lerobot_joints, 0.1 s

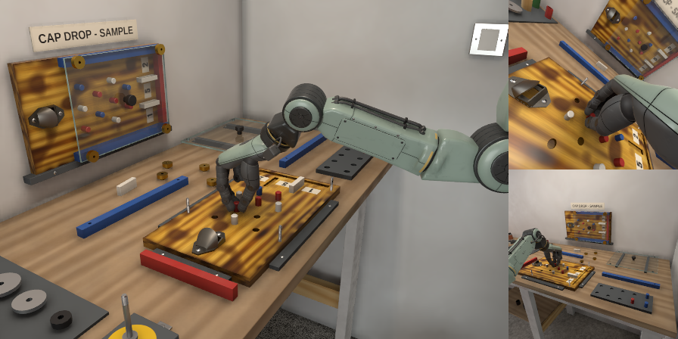R joints -58 6 101 -13 -69 17, 400 455 40, 7 2 -100, 76 65 7, 3, tips 20 44 149, 31 65 150, 8 68 150, -14 52 68. Torso joints 741. Base. Camera -375 684 455, 87 -30 -39, -32 -95 0
{"j1.pos": -57.8, "j2.pos": 6.4, "j3.pos": 101.0, "j4.pos": -13.3, "j5.pos": -68.7, "j6.pos": 17.4, "grip.pos": 3, "thumb_x.pos": 20.2, "thumb_y.pos": 44.3, "thumb_z.pos": 148.5, "index_x.pos": 31.5, "index_y.pos": 64.8, "index_z.pos": 149.7, "middle_x.pos": 8.4, "middle_y.pos": 67.9, "middle_z.pos": 149.5, "ring_x.pos": -13.7, "ring_y.pos": 51.7, "ring_z.pos": 67.7, "t1.pos": 741.3, "forward.pos": 0.0, "left.pos": 0.0, "turn_left.pos": 0.0}

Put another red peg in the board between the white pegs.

{"j1.pos": -57.8, "j2.pos": 6.3, "j3.pos": 100.7, "j4.pos": -13.4, "j5.pos": -68.3, "j6.pos": 17.5, "grip.pos": 4, "thumb_x.pos": 20.3, "thumb_y.pos": 43.8, "thumb_z.pos": 148.4, "index_x.pos": 31.4, "index_y.pos": 65.6, "index_z.pos": 149.8, "middle_x.pos": 8.3, "middle_y.pos": 68.8, "middle_z.pos": 149.5, "ring_x.pos": -13.7, "ring_y.pos": 50.9, "ring_z.pos": 68.3, "t1.pos": 741.3, "forward.pos": 0.1, "left.pos": 0.0, "turn_left.pos": 0.0}
